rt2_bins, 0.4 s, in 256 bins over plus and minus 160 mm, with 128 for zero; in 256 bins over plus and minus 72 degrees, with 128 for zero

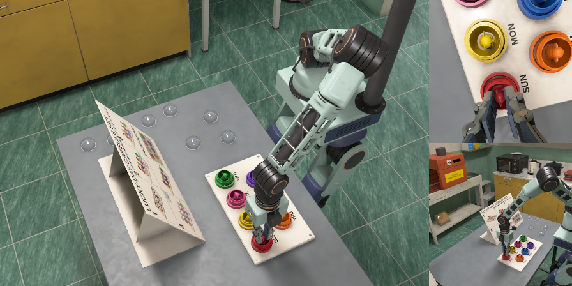R 362 308 862, -1 0 -100, -100 -1 1, 15. Base. Camera 786 894 2160, -27 -57 -78, -90 43 0

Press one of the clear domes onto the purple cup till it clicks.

0 128 128 128 128 128 128 200 128 128 128
